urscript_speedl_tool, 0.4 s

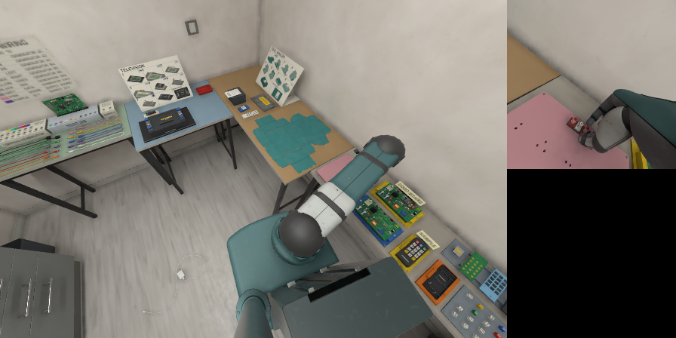R 655 848 567, -7 99 11, 87 0 49, 9, tips 15 30 124, 15 64 125, 7 44 74. Base. Camera 1684, 0 84 54, 100 0 0

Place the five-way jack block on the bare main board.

speedl(in_tool([-0.004, -0.002, 0.022, 0.00, 0.00, 0.00]), a=5)
rq_move(230)
set_thumb([0.000, -0.003, 0.000])
set_index([0.000, 0.000, 0.000])
set_middle([0.000, 0.000, 0.000])
set_base([0.000, 0.000, 0.000])
